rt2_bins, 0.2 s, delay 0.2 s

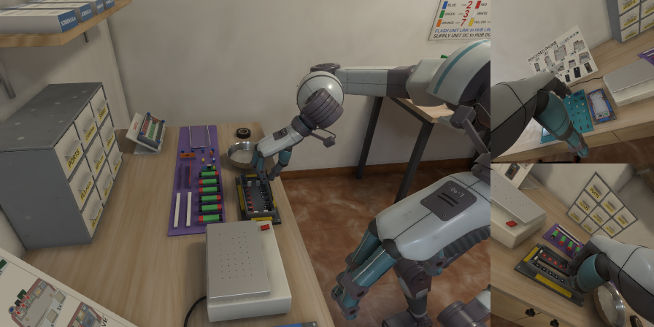R 630 -313 82, 7 -13 -99, 97 -21 9, 0, tips 21 49 153, 34 67 154, 9 67 154. L 666 189 271, 0 0 -100, -100 0 0, 119, tips 22 14 152, 30 -130 154, 6 -130 154. Base. Camera 925 360 621, -26 -79 -56, -95 31 0

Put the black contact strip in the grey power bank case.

0 130 130 123 125 140 127 255 128 128 128 128 128 128 128 128 128 128 128 128 128 128 128 0 128 128 128 128 128 128 128 128 128 128 128 128
